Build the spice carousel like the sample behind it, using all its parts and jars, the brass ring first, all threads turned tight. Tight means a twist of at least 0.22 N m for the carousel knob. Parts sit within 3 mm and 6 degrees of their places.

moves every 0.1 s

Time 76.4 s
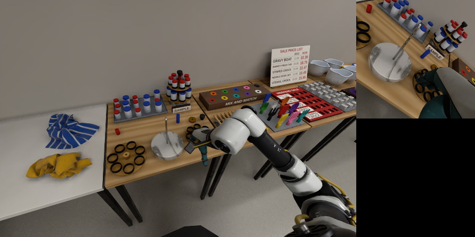C543 R519619329500600500467500594096t515488623i521606624m504606625r487607622l472604602e593604277 E480539

R499499499
Rm500498500
Ri498500500m500481499r500489501l500498501
Ri496500500m500456485r500458494l502476507
Ri495500500m502446462r502437467l506446496
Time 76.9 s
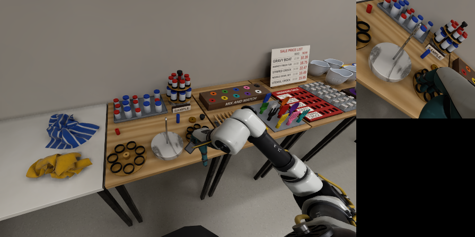C543 R519619329500600500467500594091t515488623i519605624m504582622r487588622l472596606e593604276 E480539

Rm502461457r503451448l507440468
Ri498500500m502484471l505464455
Rl501491466
Rm500499494l500501485
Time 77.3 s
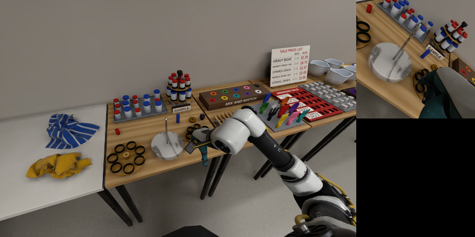C543 R519619329500600500467500594071t515488623i516605624m506544580r490539572l479537569e593604276 E480539

Rm500500495r500501495
R499487500l500500497
R498470500
R498453500
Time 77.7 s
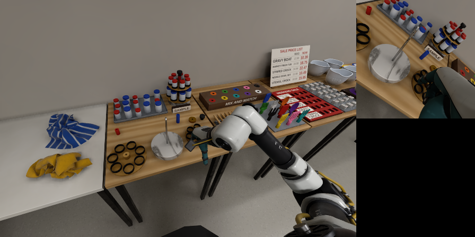C543 R519615329500600500467500594072t515488623i515606624m506544574r490540566l478539560e593602279 E480539

R498446499
R499447499
R499452499
R499465499
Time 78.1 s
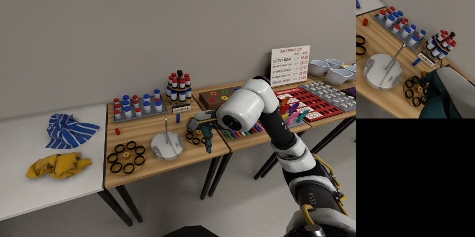C543 R519598329500600500467500594072t515488623i515606624m506544574r490540566l478539559e587596291 E480539

R499481499
hold
hold
hold
hold
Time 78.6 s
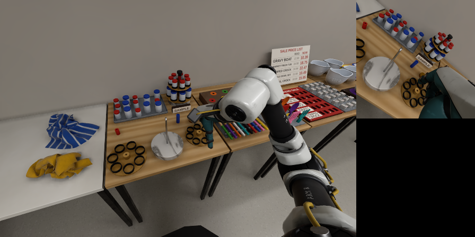C543 R519592329500600500467500594072t515488623i515606624m506544574r490540566l478539559e585595294 E480539

R498498499
R497497498
hold
hold
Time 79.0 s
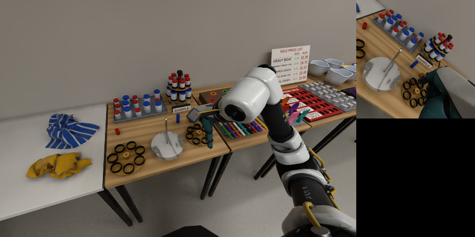C543 R519591329500600500467500594072t515488623i515606624m506544574r490540566l478539559e584595295 E480539

hold
B500499501
B503495509
B509488524
B516480542
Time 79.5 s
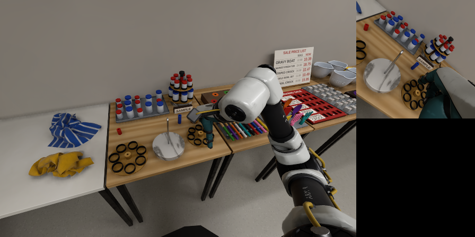C542 R519591329500600500467500594072t515488623i515606624m506544574r490540566l478539559e585595296 E480539

B521473556
B525468566
B527465570
B527466570
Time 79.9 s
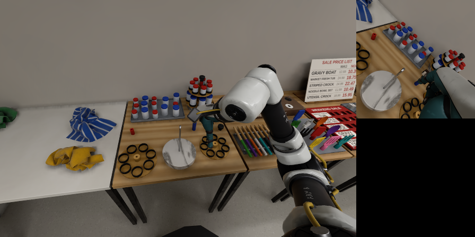C543 R519591329500600500467500594072t515488623i515606624m506544574r490540566l478539559e585595295 E480539

B524470562
B520476552
R495497497 B513483536
B506491518
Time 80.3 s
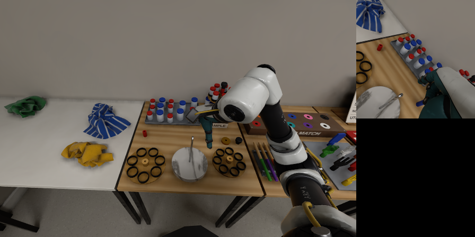C543 R518592328500600499467500594072t515488623i515606624m506544574r490540566l478539559e582596295 E480539

hold
hold
hold
hold
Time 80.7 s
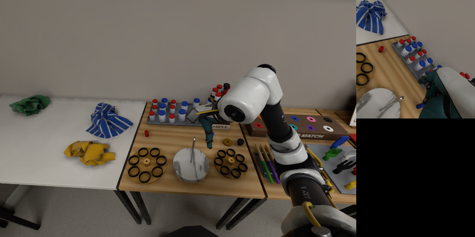C542 R519591329500600500467500594072t515488623i515606624m506544574r490540566l478539559e584596296 E480539

hold
hold
hold
hold
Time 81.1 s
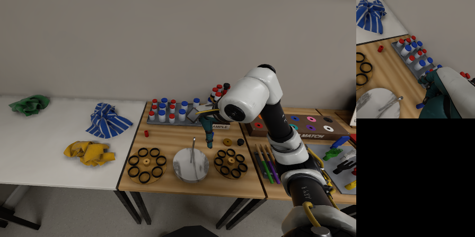C543 R519591329500600500467500594072t515488623i515606624m506544574r490540566l478539559e584596295 E480539

hold
hold
R498499499500500501500
R496499500499501503500
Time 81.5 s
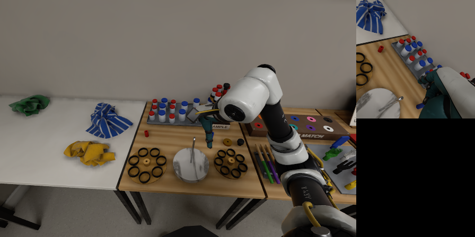C543 R519591329500600500467500594072t515488623i515606624m506544574r490540566l478539559e584596295 E480539

R494499500499502505500
R491499500498502507500
R489500500498503509500
R487500500497503511500
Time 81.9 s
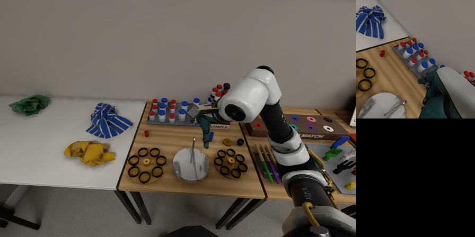C543 R516592329491600498469500595072t515488623i515606624m506544574r490540566l478539559e585596294 E480539

R485499500496504513500
R484498500494505515500
R482498501493507517500
R481497501492508519500
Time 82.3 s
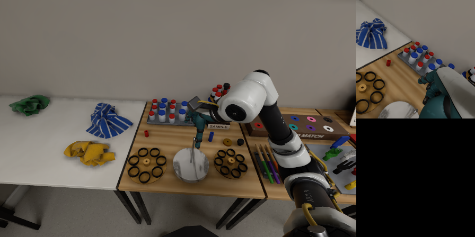C543 R510592330472596492476501597072t515488623i515606624m506544574r490540566l478539559e586597292 E480539

R479496501491508521500
R479493501489509523500
R479492502487510525500
R480490503485511527500
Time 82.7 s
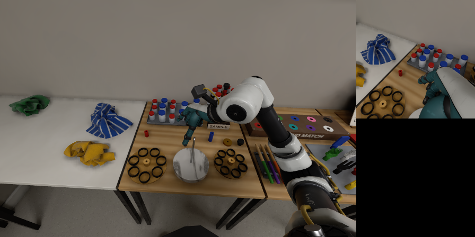C543 R501590330445582485486509599072t515488623i515606624m506544574r490540566l478539559e587599289 E480539

R481488505483513529500
R483485507482514530500
R486483509480515532500
R489481512477516533500
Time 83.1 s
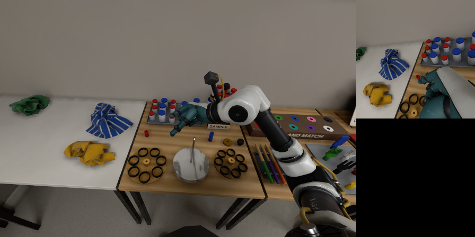C543 R494584333416550481496528596072t515488623i515606624m506544574r490540566l478539559e591599285 E480539

R493480516474517535500
R498479520473517536500
R504480524471518537500
R511480528470519538500
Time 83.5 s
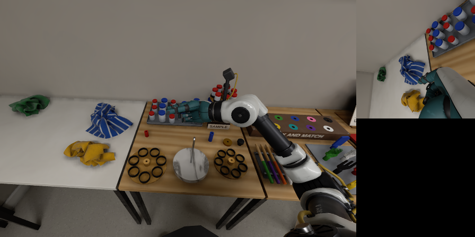C543 R492575341400502493495558581072t515488623i515606624m506544574r490540566l478539559e594600280 E480539

R518482532469519540500
R526485536469520541500
R533490538468520542500
R540495540469521543500
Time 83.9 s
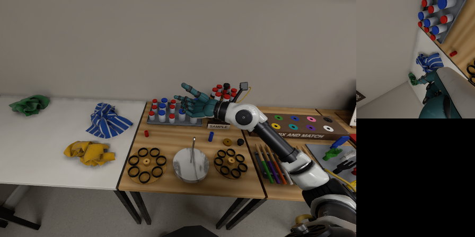C543 R500568353411460522479578559072t515488623i515606624m506544574r490540566l478539559e598599275 E480539

R547500541469521544500
R555505540470522546500
R560509537471522547500
R561511532473521549500
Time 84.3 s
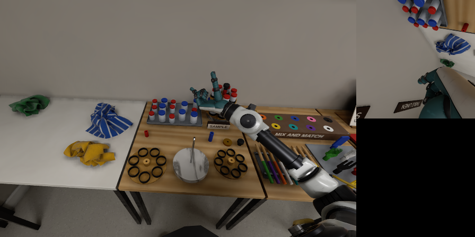C543 R521568370455437563446575537072t515488623i515606624m506544574r490540566l478539559e601598270 E480539

R559511526475519551500
R554510520477516554500e503501491
R548509515478514556500
R541508511480512557500
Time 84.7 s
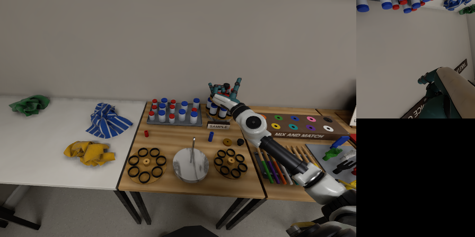C543 R549574382519456588411531535072t515488623i515606624m506544574r490540566l478539559e603597267 E480539

R535510508481510558500
R530512506483509558500
R526515504484509558500
R522519502485510556500
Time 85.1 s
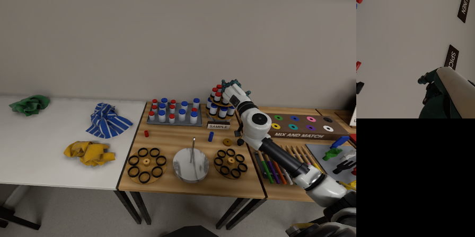C543 R563581385546504589415472545072t515488623i515606624m506544574r490540566l478539559e603597266 E480539

R518522501485511554500
R515524499486512551500
R512525498486512550500
R510526496487513548500
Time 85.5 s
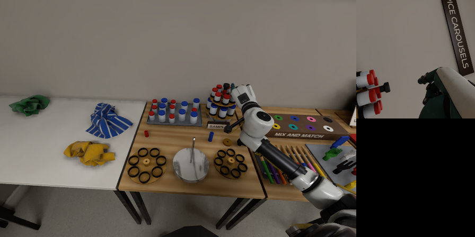C543 R569593384538551577457436564072t515488623i515606624m506544574r490540566l478539559e602599265 E480539

R508526495487514544500
R506527493487515541500
R503527492488515539500
R502526491488515536500
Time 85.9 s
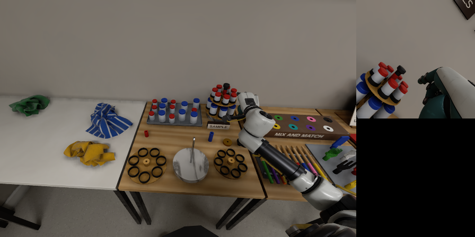C543 R571605382514578561507438578072t515488623i515606624m506544574r490540566l478539559e602600265 E480539

R501524490489515532500
R500522490489515529500
R498521489490515526500
R497520489490514524500
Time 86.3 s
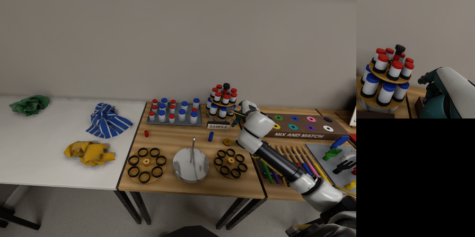C543 R571614378494586550540456580072t515488623i515606624m506544574r490540566l478539559e602600264 E480539

R497518490490513521500
R497516490491512519500
R497514490492511516500
R497512491493510513500
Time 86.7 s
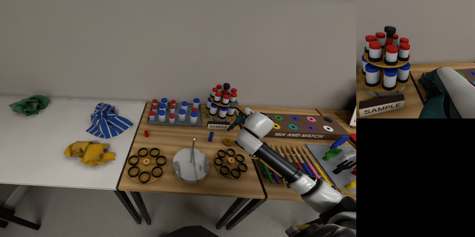C543 R569622374476588541564483575072t515488623i515606624m506544574r490540566l478539559e602600264 E480539

R497510492494508511500
R497508493495507509500
R498506494496505507500
R498504496497504505500
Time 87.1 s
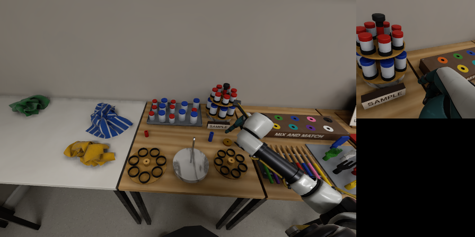C543 R568626371468587538573497569072t515488623i515606624m506544574r490540566l478539559e602601264 E480539

R498501497498502503500
hold
hold
R499499500
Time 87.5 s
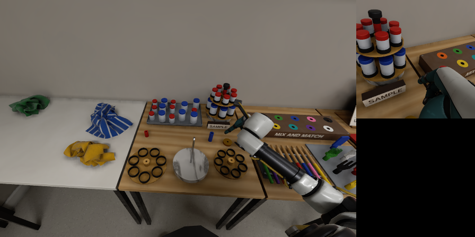C543 R568626370466586537574500567072t515488623i515606624m506544574r490540566l478539559e602600264 E480539

hold
hold
R499499501500494500500
R499502503500487500500
